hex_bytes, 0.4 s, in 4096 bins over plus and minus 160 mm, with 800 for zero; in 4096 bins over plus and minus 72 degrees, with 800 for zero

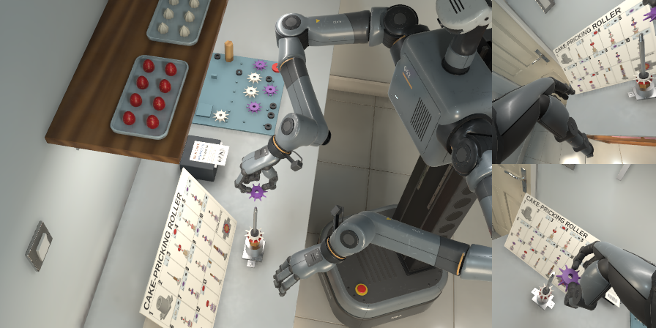R 40 1354 825, 4 97 -23, -100 4 2, 14, tips 17 25 107, 26 66 109, 6 45 65, -13 42 58. L 150 1388 600, -1 100 -1, 96 1 28, 96, tips 17 13 122, 29 -106 123, 6 -107 125, -18 -107 121. Base. Camera 2437, 1 83 56, 100 -1 0

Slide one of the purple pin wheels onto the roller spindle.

94E8178AF7ED807783E55800800800800800800800800800800800800800800800800800800000800800800800800800800800800800800800800800800
